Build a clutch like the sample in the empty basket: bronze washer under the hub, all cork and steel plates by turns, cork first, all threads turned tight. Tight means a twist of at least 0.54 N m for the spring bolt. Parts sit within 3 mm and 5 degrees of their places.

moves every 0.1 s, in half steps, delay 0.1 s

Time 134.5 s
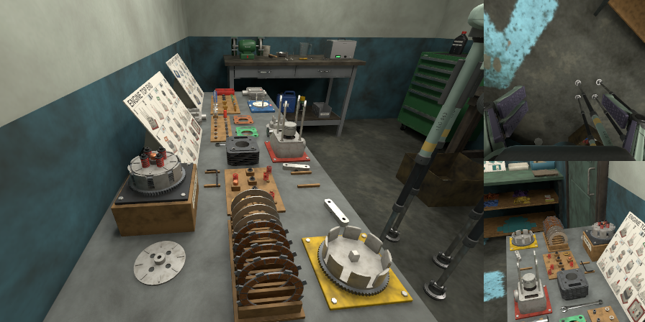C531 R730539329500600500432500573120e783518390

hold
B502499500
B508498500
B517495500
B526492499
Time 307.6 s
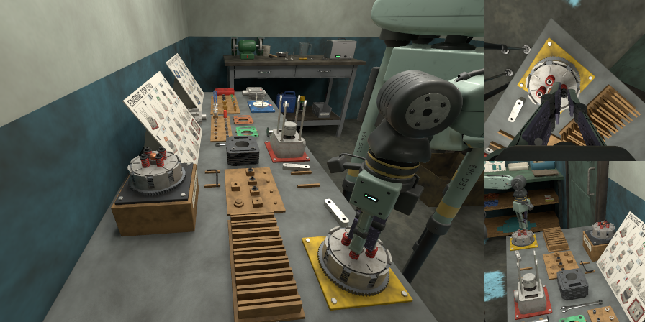C531 R552581320500600500434500425012e641519309

hold
R500500500500500500488
hold
hold
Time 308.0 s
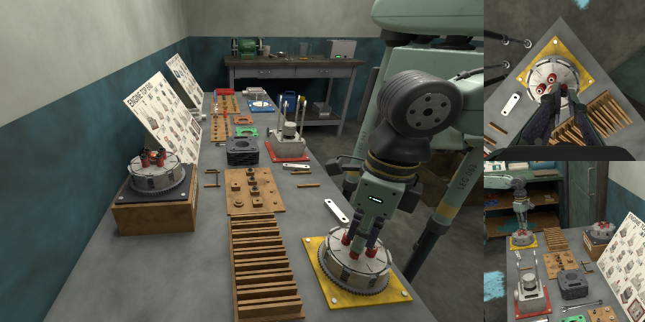C531 R552581320500600500439500421011e641519310

hold
hold
hold
R500500500500504500500
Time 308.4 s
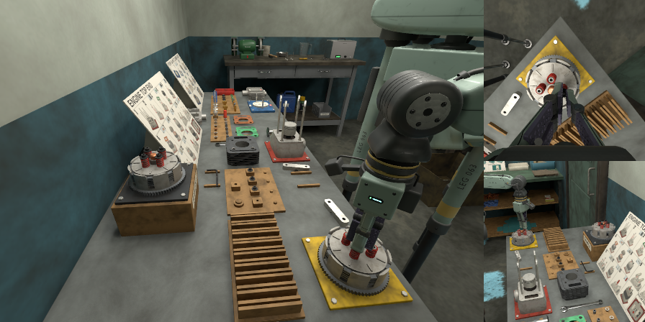C531 R552581320500600500439500421005e641519310

R500500500500540500500
R500500500500586500500
R498500501500610500500e495552475
R498500501500616500500
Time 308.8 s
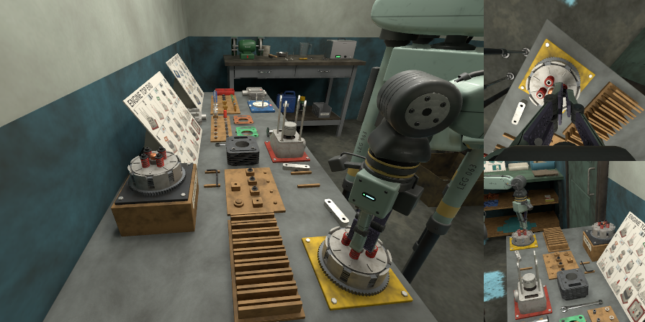C531 R552581320500600500418500443005e641524307

R498500501500614500500
R500500500500616500500e490550482
R501500502500614500500e496514495
R501500502500614500500e496506498
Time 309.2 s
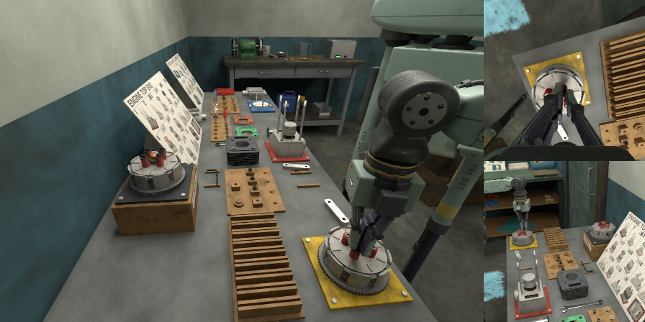C531 R552581320500600500404500527005e639535303

R501500502500616500500e501496502
R501500502500618500500e499506498
R501500502500614500500e501496502
R502500499500614500500e500502500
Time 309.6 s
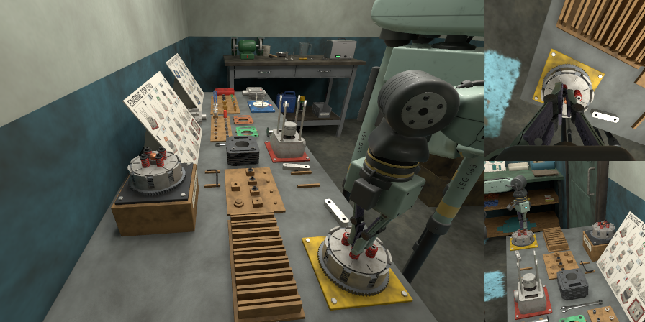C531 R552581321500600500460500591005e639536303

R502500499500614500500e503500500
R502500499500616500500e500502500
R502500499500616500500e503492503
R502500499498616501500e500506500
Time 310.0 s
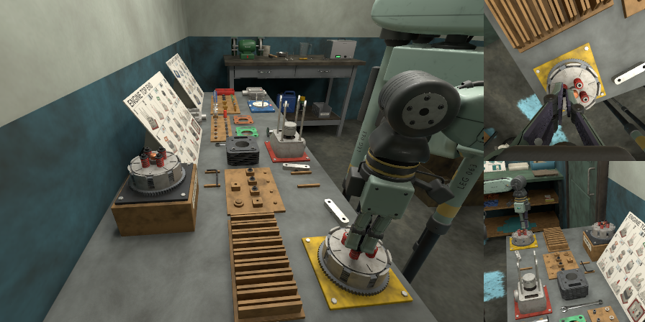C531 R552582321501600500543499590005e639536303

R502500499498616501500e501500502
R502500499500618500500e500502500
R502500499500616500500e501498502
R499500498500616500500e501494502
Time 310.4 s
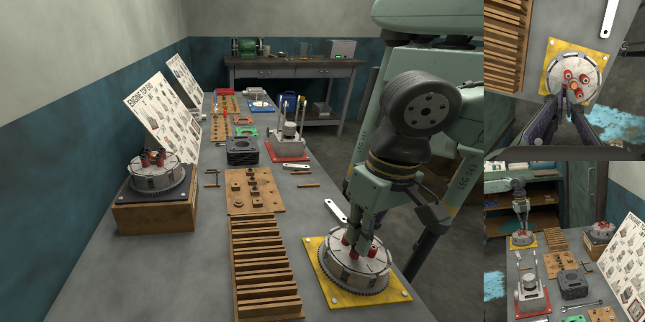C531 R552582321500600500597500525005e640536303

R499500498500614500500e498494501
R499500498500616500500e499502498
R499500498500614500500e499502498
R499500498500612500500e495518494
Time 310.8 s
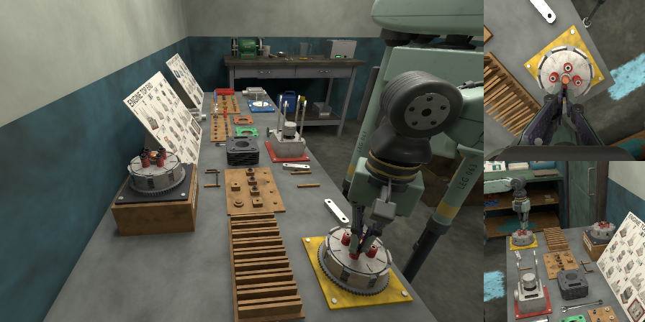C531 R552582320500600500581500442005e640536303

R500500500500576500500
R500500500500530500500
hold
hold
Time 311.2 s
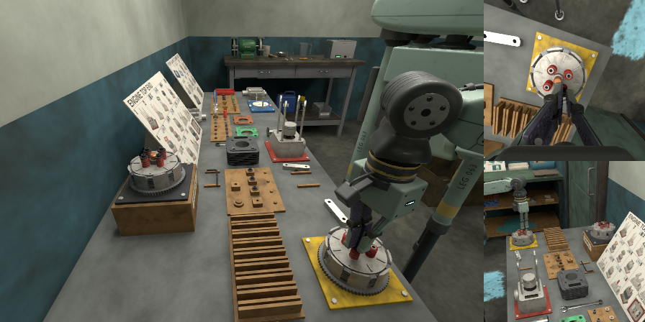C531 R552582320500600500538500407005e639539302

R500500500500500500510
R500500500500500500506
hold
hold
